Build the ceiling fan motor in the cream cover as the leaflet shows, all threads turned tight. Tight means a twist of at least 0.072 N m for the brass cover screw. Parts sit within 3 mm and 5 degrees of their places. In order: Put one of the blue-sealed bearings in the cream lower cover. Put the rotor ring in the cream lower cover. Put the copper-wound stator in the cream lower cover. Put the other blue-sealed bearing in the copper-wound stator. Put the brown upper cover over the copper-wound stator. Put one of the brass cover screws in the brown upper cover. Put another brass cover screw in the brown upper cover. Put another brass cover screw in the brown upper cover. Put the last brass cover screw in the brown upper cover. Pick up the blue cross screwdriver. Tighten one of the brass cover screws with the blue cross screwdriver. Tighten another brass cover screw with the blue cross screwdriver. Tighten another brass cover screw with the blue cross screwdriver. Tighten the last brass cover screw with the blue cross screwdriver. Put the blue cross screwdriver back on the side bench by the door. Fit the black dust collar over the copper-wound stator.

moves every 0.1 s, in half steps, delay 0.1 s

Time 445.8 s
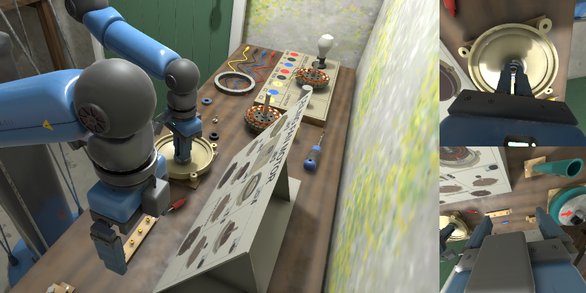C540 R475599314500600500462500408094e403563338 L483641403500600500435500576013e421563450

L506428513500504500500
L519428548500510500500
L537448589500516500500
L547470610500518500500
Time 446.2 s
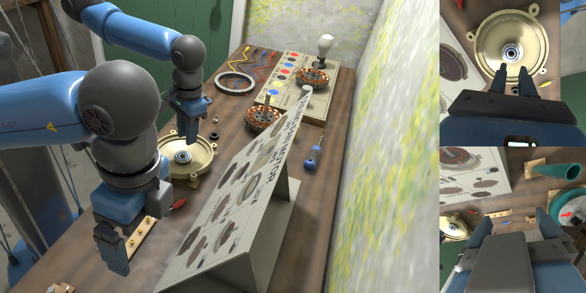C540 R476599314500600500462500408094e403563338 L486628410500600500439500579034e418563451

L552486615500518500500
L553494619502518499500
L553498619502518499500
L553500619502518499500
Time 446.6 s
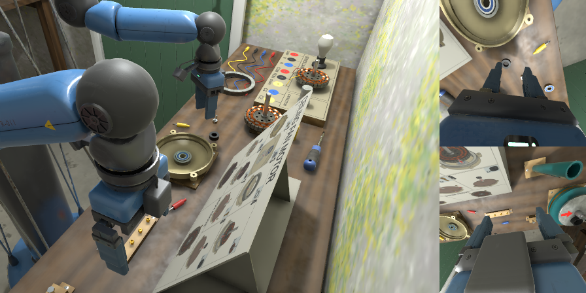C540 R476599314500600500462500408094e403563338 L497625436500600499450501587044e417563445

L552502619503518501500
L552504619503520501500
L553506619502520499500
L553508619502518499500
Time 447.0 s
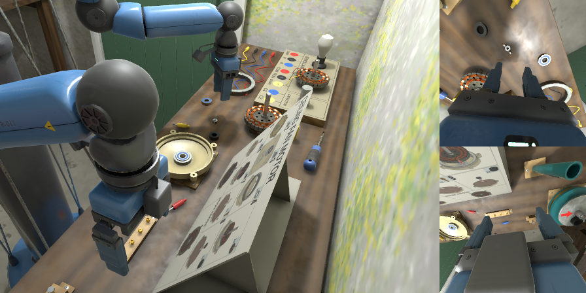C540 R475599314500600500462500408094e403563338 L509626461500600499463501593044e429564442

L553510619502518499500
L552512615502518499500
L547516606502516499500
L535516581502512499500
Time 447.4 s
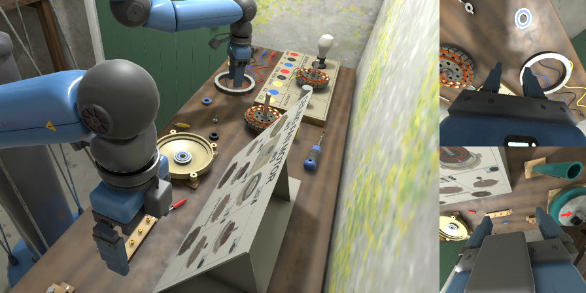C540 R476599314500600500462500408094e403563338 L520629486500600499476501597044e447562450

L521514552503510501500
L510508524
hold
L500498500
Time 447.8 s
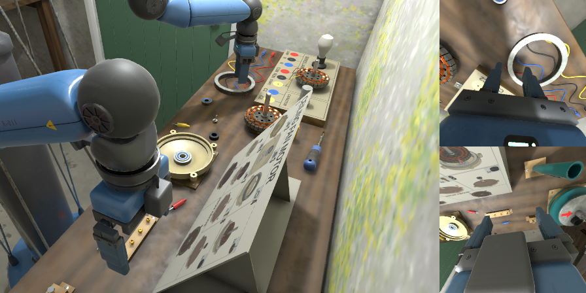C540 R476599314500600500462500408094e403563338 L524631496499600500482500598044e456559456

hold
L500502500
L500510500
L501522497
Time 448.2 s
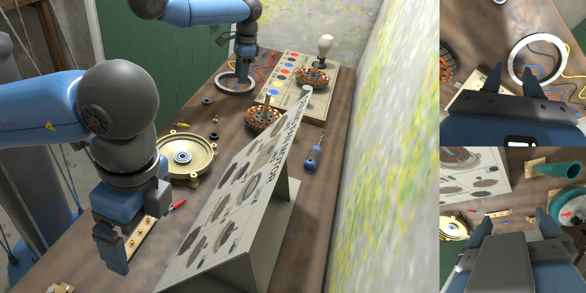C540 R475599314500600500462500408094e403563338 L524632495499600500482500598044e456559456

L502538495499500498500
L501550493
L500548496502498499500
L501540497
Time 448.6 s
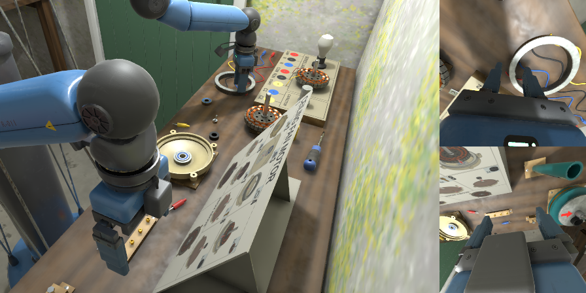C540 R476599314500600500462500408094e403563338 L524641494500600500481500598044e457559457

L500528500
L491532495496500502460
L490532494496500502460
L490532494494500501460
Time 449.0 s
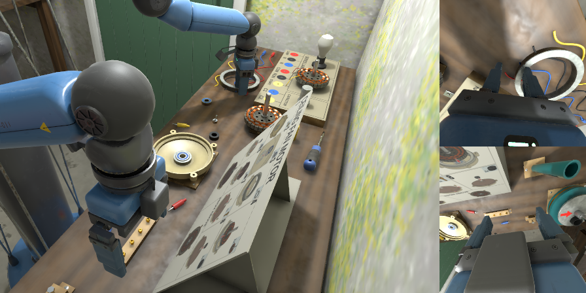C540 R475599313500600500462500408094e403563338 L526642495501600503481497598044e459558458

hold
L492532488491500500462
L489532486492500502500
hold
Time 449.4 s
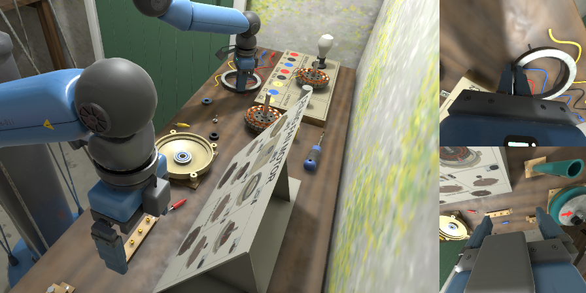C540 R475599314500600500462500408094e403563339 L525642497501600504481496598003e459558458

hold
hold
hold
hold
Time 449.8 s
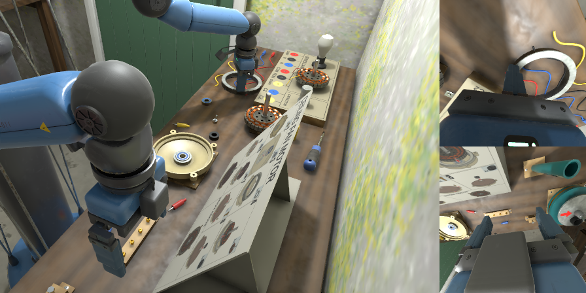C540 R475599313500600500461500408094e403563338 L526642494501600502481498598000e459558458

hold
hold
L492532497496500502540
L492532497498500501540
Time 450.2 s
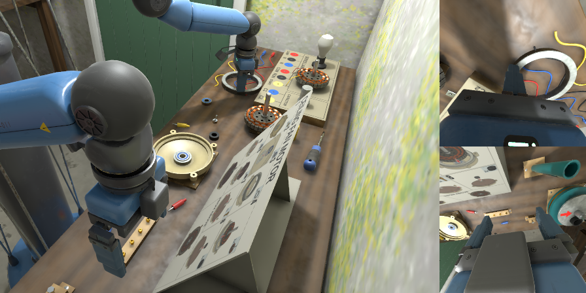C540 R475599313500600500462500408094e403563338 L526642494501600501481499598000e459558458

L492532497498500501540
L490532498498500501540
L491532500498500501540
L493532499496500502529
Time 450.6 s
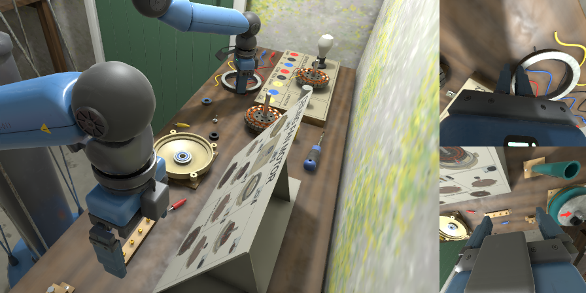C540 R475599313500600500462500408094e403563338 L525642494501600502481499598022e459558458

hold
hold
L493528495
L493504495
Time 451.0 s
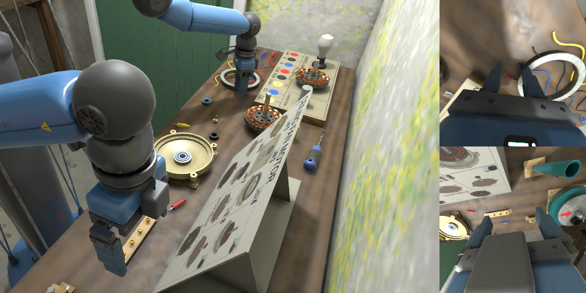C540 R475599313500600500462500408094e403563338 L525642495500600503481497598044e459558458

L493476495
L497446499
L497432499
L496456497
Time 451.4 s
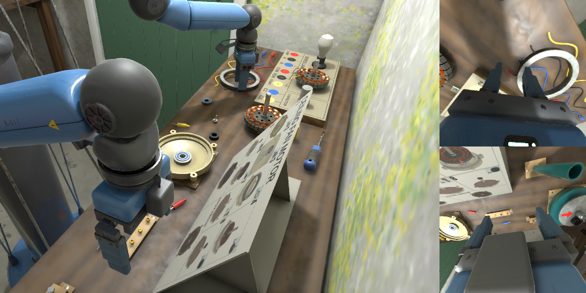C540 R476599314500600500462500408094e403563338 L525635495500600500481500598044e456560456

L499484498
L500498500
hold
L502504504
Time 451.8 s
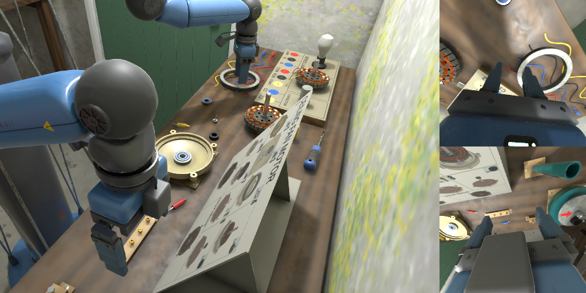C540 R475599314500600500462500408094e403563338 L524631494500600500481500598044e455560456

L506510508
L510518515
L518532527
L525546537501498502500
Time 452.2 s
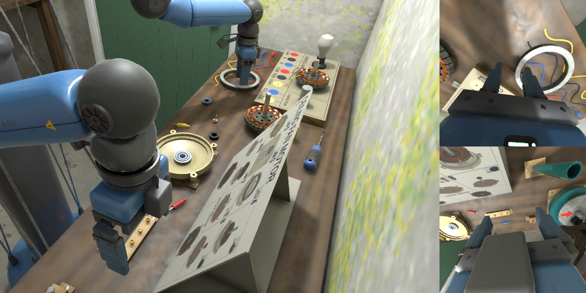C540 R475599314500600500462500408094e403563338 L526634497500600500481500598044e457559457

L520550528
L511548514
L503534505
L498518501
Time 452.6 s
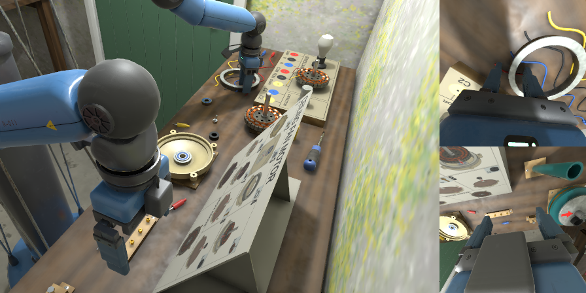C540 R476599314500600500462500408094e403563338 L530645502499600500481500598044e467554464

L497508499
hold
hold
L500500500500500500460
